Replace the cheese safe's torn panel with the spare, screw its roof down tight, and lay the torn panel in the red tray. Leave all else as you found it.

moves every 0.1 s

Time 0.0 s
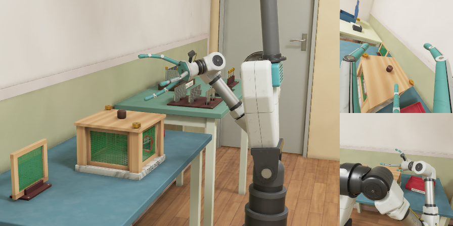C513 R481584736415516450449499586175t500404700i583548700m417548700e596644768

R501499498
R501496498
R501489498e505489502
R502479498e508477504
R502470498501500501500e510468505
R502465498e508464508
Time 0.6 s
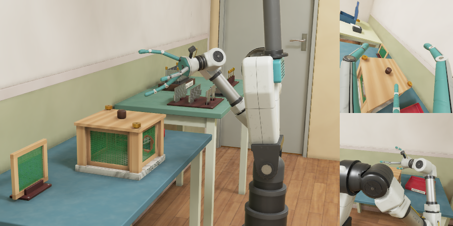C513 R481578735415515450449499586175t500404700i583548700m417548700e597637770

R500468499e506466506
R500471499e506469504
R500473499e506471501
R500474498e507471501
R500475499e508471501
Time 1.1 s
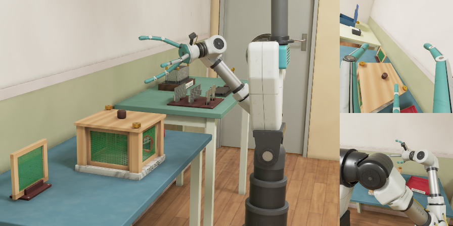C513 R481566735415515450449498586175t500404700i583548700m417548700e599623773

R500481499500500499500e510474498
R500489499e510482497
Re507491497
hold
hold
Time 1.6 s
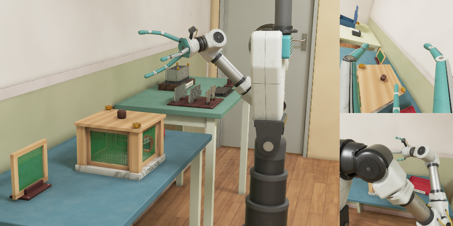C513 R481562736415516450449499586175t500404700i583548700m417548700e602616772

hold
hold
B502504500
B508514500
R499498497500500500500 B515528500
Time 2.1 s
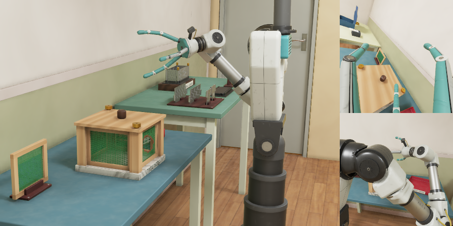C513 R479562734415516450449499586175t500404700i583548700m417548700e600616771

B521540500
B525547500
B525546500
R500498497 B521538500
B514525500
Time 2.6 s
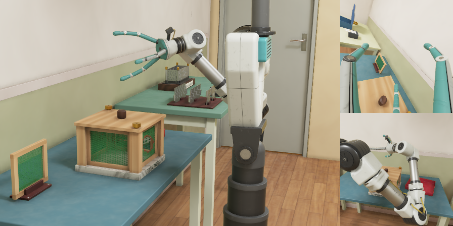C513 R459561711415517450449498586175t500404700i583548700m417548700e582615753

B507510500
hold
hold
hold
hold
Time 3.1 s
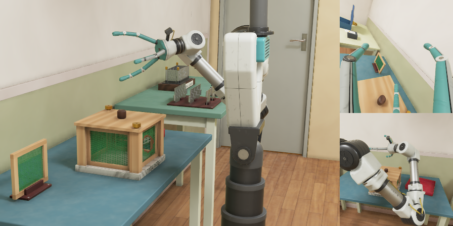C513 R459562715415516450449499586175t500404700i583548700m417548700e581616750

hold
hold
hold
hold
hold
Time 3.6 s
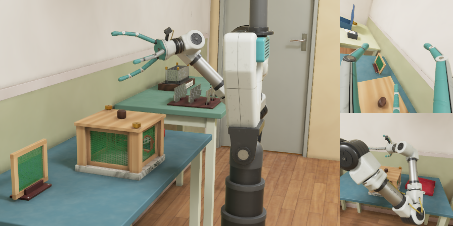C513 R459562713415516450449499586175t500404700i583548700m417548700e580616750

hold
R500497500499500498500t500505500i496498500m504498500
R500495501498501495500t500510500i491495500m509495500
R498494505497502491500t500512500i490494500m510494500
R496496509496503487500t500511500i491494500m509494500
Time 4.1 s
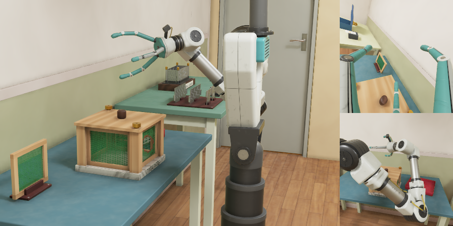C513 R458561714416520450450505587156t500416700i573542700m427542700e579613753

R493499513495503483500t500511500i491495500m509495500
R492502516493504480500t500511500i490495500m510495500
R492504517493506478500t500511500i490495500m510495500
R492506518493507478500t500511500i490495500m510494500
R492507517494508478500t500511500i491494500m509494500
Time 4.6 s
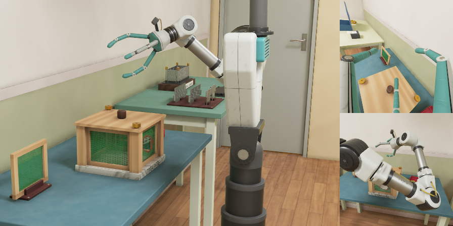C513 R455564722421540453461527588122t500433700i558534700m442534700e577597767

R491507517494509478500t500511500i491494500m510494500
R491507516494509478500t500511500i490494500m510494500
R491507516494510478500t500511500i490494500m510494500
R491508516495511479500t500512500i490494500m510494500
R491508517495512479500t500512500i490494500m510494500
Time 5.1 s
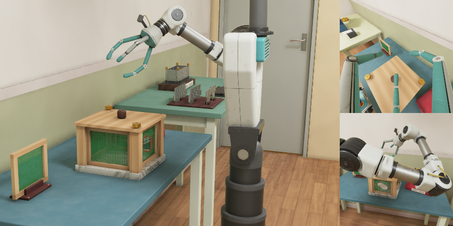C513 R452570730431560459485544589085t500452700i543525700m457524700e574577777

R491508517496513479500t500512500i490494500m510494500
R491508517496513479500t500512500i489494500m511494500
R490508516497514480500t500512500i489494500m511494500
R490508516497514480500t500506500i490495500m509495500
R491508516498515481500t500505500i495497500m505497500
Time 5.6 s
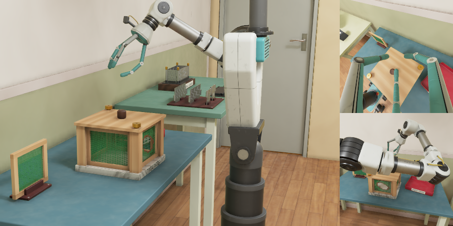C513 R448575738444576467516549585051t500468700i527516700m473516700e563568780

R491508516498515481500t500505499i496497499m505497499
R491509516499516481500t500513497i487492496m514492496
R490509515500516481500t500500499i499500500m501500500
R490509515501517482500t500496501m497502501
R490509515501517482500
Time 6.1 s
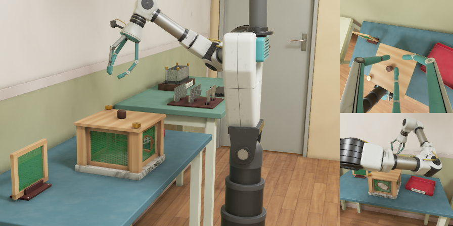C513 R445580746461589476548542577044t500471699i524514699m476514699e547566778

R491509515502518483500e472488495
R491509515502518483500i501500500e476481497
R491510515503518484500e479475498
R491511515504518484500e481473498
R490511515505518485500e481473497
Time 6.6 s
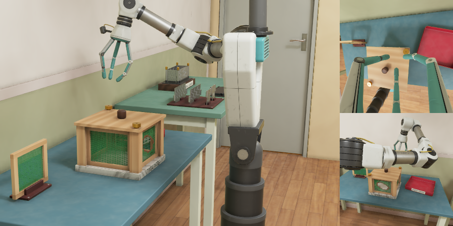C513 R442586754479597487575524562046t500470700i525515700m475515700e536558776

R491511514506518485500e480474495
R492511513506518487500e480478494
R493511511506516488500e483479494
R495511508505514490500e484483494
R496510506505512492500e488486495
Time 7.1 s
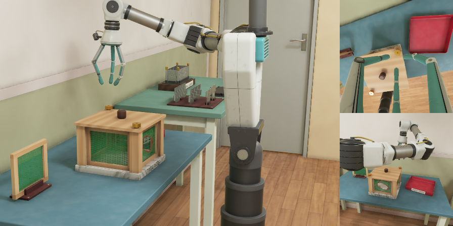C513 R440591760496600497590505543046t500470700i525515700m475515700e527548774

R498509503504509495500e493489497
R499509501503505497500e495493498
R500508500501503498500
R500507499
R500504498
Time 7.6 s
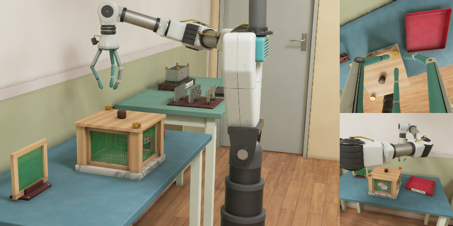C513 R439595761500600500593500537046t500470700i525515700m475515700e525546773

hold
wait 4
R502498498
R502497497
hold
hold
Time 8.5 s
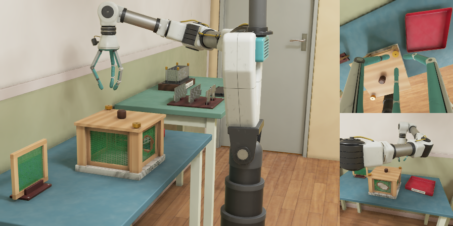C513 R440596761500600500593500537046t500470700i525515700m475515700e525546773

hold
R501501498500502500500t500501500i499499500m501499500
R500505498500504500500t500504499i495497499m504497499
R500511498500509500500t500514496i482490495m517490495
R500517498500512501500t500504499i496498499m504498499
R500525498501513501500t500498501i504502501m497502501
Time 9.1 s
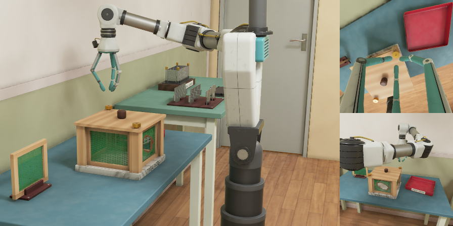C513 R439599760500600500596500529021t500480697i514508697m486508696e525547773

R499530498501513500500
R500532498500509500500
R499529498500505500500
R501523499
R501516499
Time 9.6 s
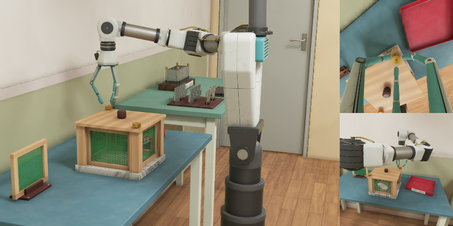C513 R439611760500600500598500517039t500474699i523513699m478513699e526552773

R501511498
R501508498
hold
R501501499
hold
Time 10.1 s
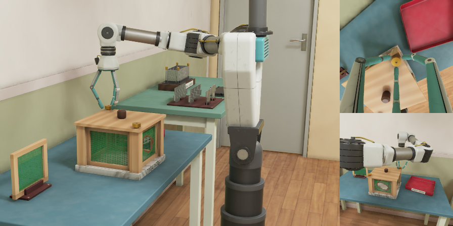C513 R439615760500600500598500517039t500474699i523513699m478513699e527554773

hold
Rt500504500i496498500m503498500
hold
Rt500504500m503498500
Rt500504500i496498500m503498500
Rt500504500m503498500
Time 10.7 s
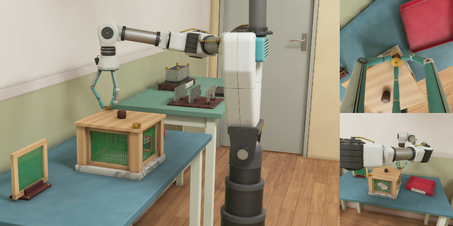C513 R439615760500600500598500517030t500479699i519511699m481511699e527554773

Rt500504500i496498500m503498500
Rt500499500i501500500m503498500
Rt500504499i495497499m505498499
Rt500515495i482490493m517490493
Rt500521493i475486490m523487490
R501499498500496500500t500519493
R501498498500489500500m522487491
R501498498500475500500
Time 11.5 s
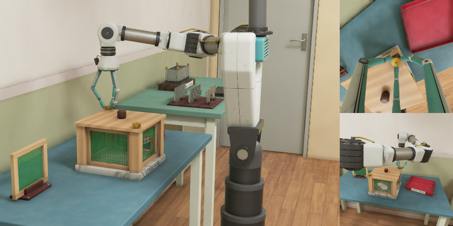C513 R439615760500600500598500522023t500482698i515510699m485509699e527554773

R501498498500458500500
R501498499500445500500
R501498499500438500500
R501498499500436500500t500520493i475483489m525484489
R501498499500435500500t500517494i478485490m522486490
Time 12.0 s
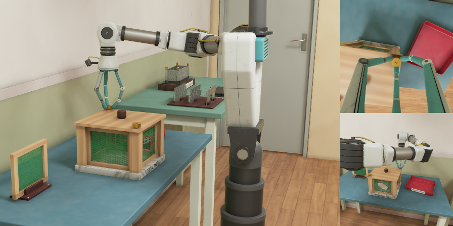C513 R439615760500600500557500582023t500483698i515510699m485509699e527553773

R501498499500434500500
R501498499500434500500
R501499499500435500500
R502499499500435500500
R502498499500435500500
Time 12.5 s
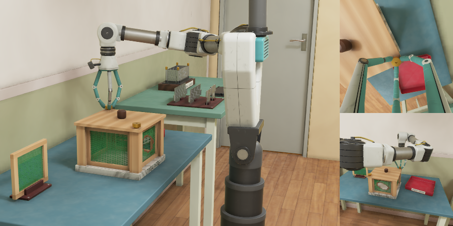C513 R439615760500600500467500594023t500482698i515509699m485509698e527553774

R501498499500434500500
R501499499500434500500t500521493i475483488m524484489
R501499499500435500500t500523491i472481486m527482487
R501499499500446500500t500521493i474482488m525484489
R501499499500466500500t500519493i477484489m522485490
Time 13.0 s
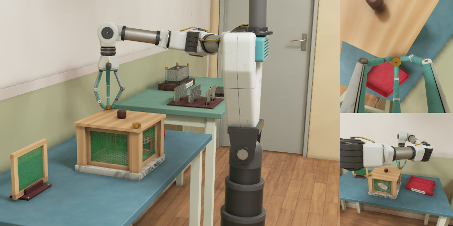C513 R439615760500600500405500531023t500482698i515509699m485509698e527552774

Rt500518494i479485490m521486491
hold
Rt500519494i477484490m522485490
Rt500518494i478485490m521486491
Rt500514496i482488493m517488493
R501499499500501500500t500505499i494496498m506496498
R501499499500502500500t500499500i501500500m499500500
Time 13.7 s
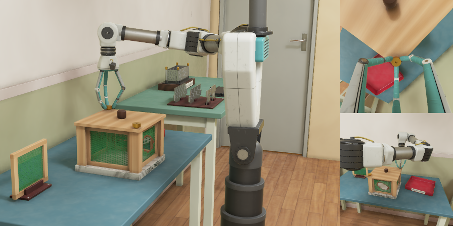C513 R439615760500600500402500518024t500482699i516509699m485509698e527552774

R502499499500503500500t500499500i501501500m499501500
R501499499500508500500t500498500i501501500m498501500
R501499499500526500500t500498500i501501500m498501500e499498500
R501498499500546500500t500497500i502501500m497501500
R501498498500561500500t500498500m498501500
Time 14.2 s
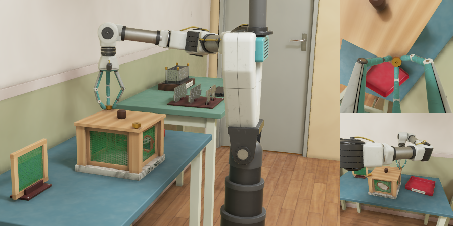C513 R439616760500600500409500542030t500478699i519511699m482511699e527552774

R501498498501568500500t500498500i502501500m498501500
R501498498500570500500t500498500i502501500m498501500
R500498498500571500500
R500498499500571500500t500499501m498500501
R501499499500571500500m499500501
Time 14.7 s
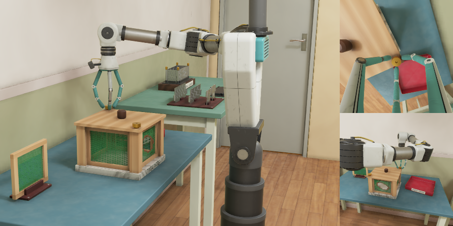C513 R439615760500600500487500599036t500476699i521512699m479512699e527553774

R501499499500571500500
R501499498501570500500
R501498498501570500500
R500498498500570500500
R500498498500571500500t500499500
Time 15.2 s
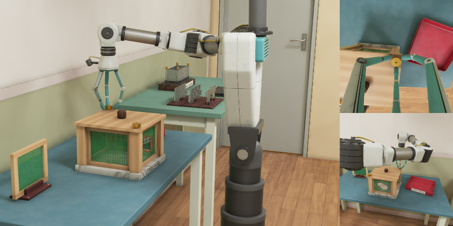C513 R439615760500600500578500563037t500475700i521513699m478512700e527554773

R501499499500571500500
R501499499500571500500e500500500
R501499499500571500500
R501498499501571500500
R501499498500571500500
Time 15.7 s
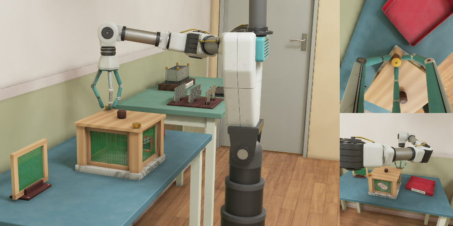C513 R439615760500600500594500466038t500474700i521513699m478512700e527554773

R501499498500570500500
R501498498500570500500
R501498499500571500500
R500498498500571500500
R500499498500571500500
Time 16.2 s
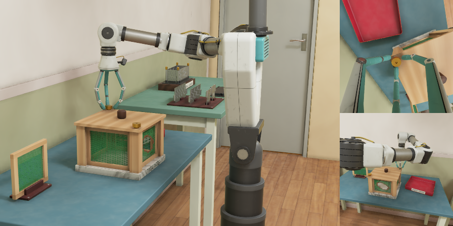C513 R439615760500600500519500402038t500474700i521513699m478512700e527556773

R501499498500571500500
R501499499500571500500
R501498499500571500500
R501498499500570500500
R501499499500567500500
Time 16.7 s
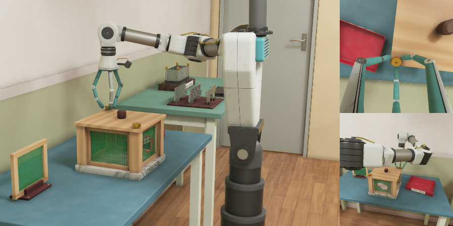C513 R439615760500600500426500433038t500474700i521513699m478512700e527557773

R501498498500548500500
hold
Re501497501
hold
hold
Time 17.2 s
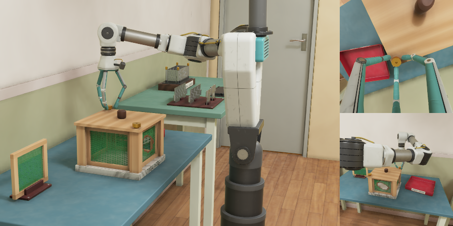C513 R439615760500600500405500469038t500474700i521513699m478512700e526557773

R501499499
hold
Rt500506500i496498501m505497500
R501499499500499500500
R501499499500497500500t500506500i496498500m505497500
R501498499500496500500t500506500i495497500m505497500
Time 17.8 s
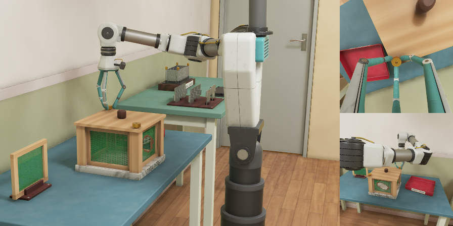C513 R439615760500600500406500467028t500481700i518510700m482510700e527557773

R501498499500491500500t500506500i495497500m501500500
R500498498500484500500t500502499i499499499m502499499
R500499498500471500500t500508497i490494496m512494496
R500499498500455500500t500514495i484489493m520489493
R501498499500442500500t500515495i483489493m520490493
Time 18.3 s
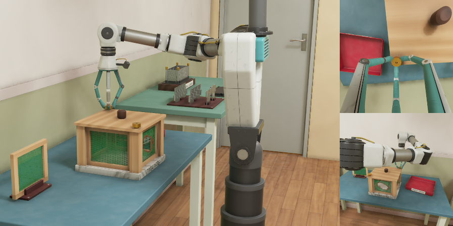C513 R439615760500600500425500434024t500482700i515510699m483509700e526557773

R501498498500435500500
R501498498500432500500
R501498498500431500500
R501498498500431500500
R501498498500431500500
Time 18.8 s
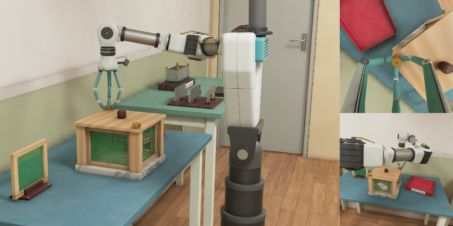C513 R439615760500600500514500401023t500483699i515510699m483509700e526556773

R501498498500431500500t500515495i483488493m520491492
R501498498500431501500t500517494i481487492m523489491
R501498499500432501500t500519494i478485491m525488490
R502498499500432501500t500520493i476485490m526488490
R502498499501432500500
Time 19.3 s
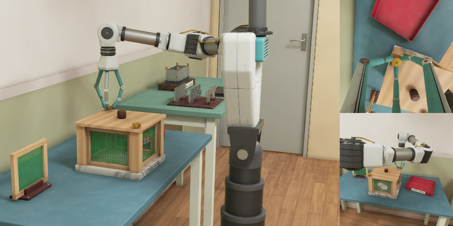C513 R439615760500600499590500457023t500483699i515510699m484508699e527555773

R501498499501431500500t500519493
R501498499501431500500
R501498499500431500500
R501498499500431500500
R501498500500431500500
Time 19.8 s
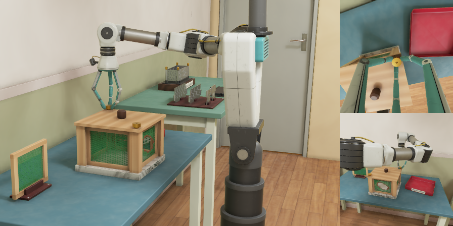C513 R439615760500600500585500553023t500483699i515510699m484508699e526554773

R501498500500432500500
R501498500500432500500
R501498500500432500500e501495501
R501498500500431500500
R501498500500431500500
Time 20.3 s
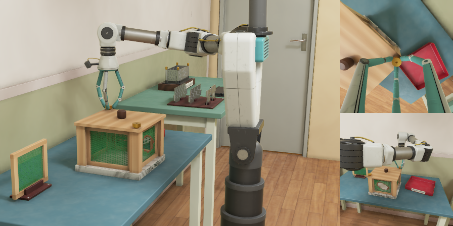C513 R439615760500600500502500600023t500483699i516509699m484508699e527553774

R500498500500431500500
R500498499500431500500
R500498499500431500500
R500498499499431500500
R500498499499432500500i476484489m526489489
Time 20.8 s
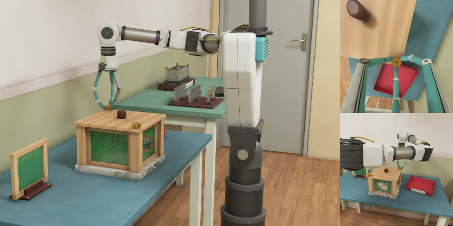C513 R439615760500600500417500556023t500483699i516509699m484508699e527552774

R500498499500444500500
R500498499500464500500t500513496i484488493m519494493
Ri483489493m518493494
hold
Rt500515495i479488492m519490493
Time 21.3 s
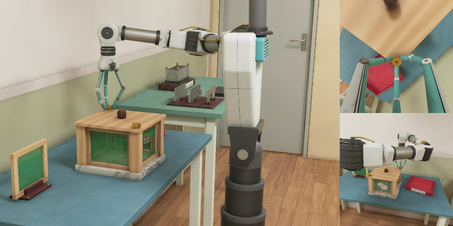C513 R439615761500600500402500518023t500483699i517509699m485510699e527552774

Rt500517494i476487490m522489491
Rt500514496i481490493m517491494
R500498498500501500500t500505499i494496498m506497498
R500498498500503500500t500499500i501500500m500501500
R500498498500504500500t500499500i501501500m499501500
R501498498500508500500t500498500i502501500m499501500
R501498498501526500500t500498500i502502500m498501500
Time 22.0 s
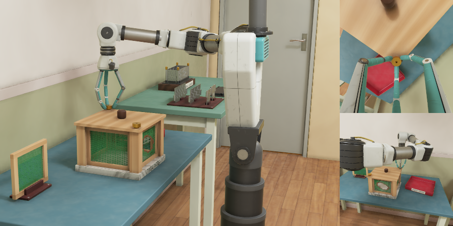C513 R439615760500600500402500522028t500480700i519509699m483511700e527552774

R501499498501546500500t500495500i504503500m495503500
R501499498501561500500i503502500m495502500
R501499499500568501500
R501499499500570501500i500501500m499500500
R501499499500571500500
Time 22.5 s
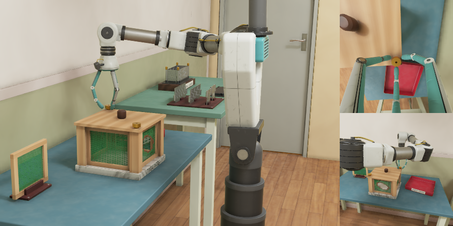C513 R439615760500600500449500586038t500475700i522512700m478513700e527553774

R501499499500571500500e500500500
R501499499500571500500
R501498499501570500500
R501498499500570500500
R500498498500571500500
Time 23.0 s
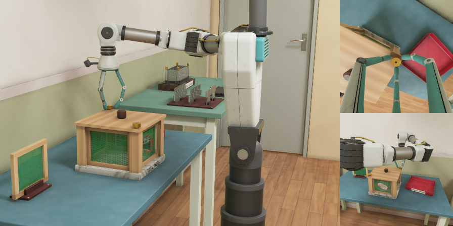C513 R439615760500600500547500588038t500475700i522513700m478513700e527553773

R501499498500571500500
R501499498501571500500
R501498499501570500500
R501498499500571500500
R501498499500571500500
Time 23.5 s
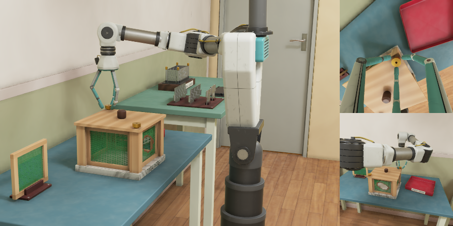C513 R439615760500600500600500506038t500475700i522513700m478513700e527554773

R501499499500571500500
R500499498500570500500
R500499498500570500500
R501498498501571500500e500500500
R501498499501571500500
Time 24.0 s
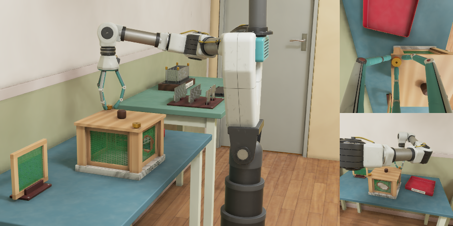C513 R439615760500600500557500418038t500475700i522513700m478513700e526555773

R501498499500571500500
R501499499500571500500
R501499499500571500500
R501498498500570500500
R501498498500570500500
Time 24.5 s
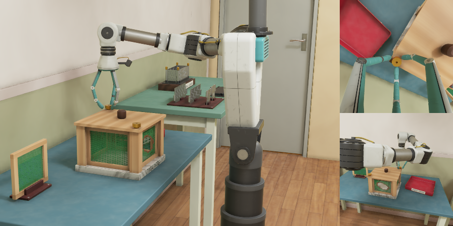C513 R439615760500600500459500409038t500475700i522513700m478513700e526556773

R501499499500571500500
R500499499500567500500
R500499499500548500500
R501498498500526500500
hold
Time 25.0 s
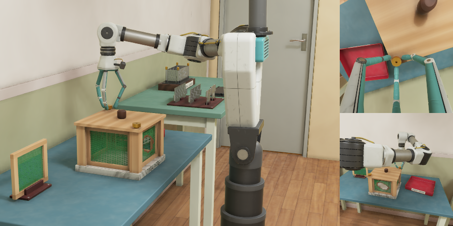C513 R439615760500600500405500467038t500475700i522513700m478513700e526558773

hold
R501499499
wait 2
R501498499500499500500t500503500i497499500m502498500
R501498499500498500500t500505500i496497500m504497500
R501498499500496500500t500505500i496497500m504497500
